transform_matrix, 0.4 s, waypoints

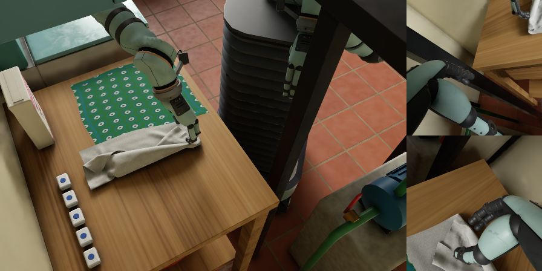R 422 -167 56, -10 -12 -99, 57 81 -16, 40, tips 13 13 104, 18 65 105, 3 65 105. L 275 51 145, 0 0 -100, -100 0 0, 81, tips 13 10 103, 18 -89 104, 3 -89 105. Camera 904 21 783, -54 -16 -83, -28 96 0
right matrix: -0.818 0.566 -0.102 0.422 0.575 0.809 -0.119 -0.167 0.015 -0.157 -0.988 0.056; gripper: 0.040; thumb: 0.013 0.013 0.104; index: 0.018 0.065 0.105; middle: 0.003 0.065 0.105
left matrix: 0.002 -1.000 -0.002 0.275 -1.000 -0.002 0.002 0.051 -0.002 0.002 -1.000 0.145; gripper: 0.081; thumb: 0.013 0.010 0.103; index: 0.018 -0.089 0.104; middle: 0.003 -0.089 0.105

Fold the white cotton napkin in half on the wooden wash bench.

right matrix: -0.905 0.425 -0.013 0.406 0.425 0.905 -0.019 -0.190 0.004 -0.023 -1.000 0.054; thumb: 0.012 0.013 0.104; index: 0.018 0.066 0.104; middle: 0.003 0.066 0.105
left matrix: 0.002 -1.000 -0.001 0.276 -1.000 -0.002 0.001 0.051 -0.001 0.001 -1.000 0.145
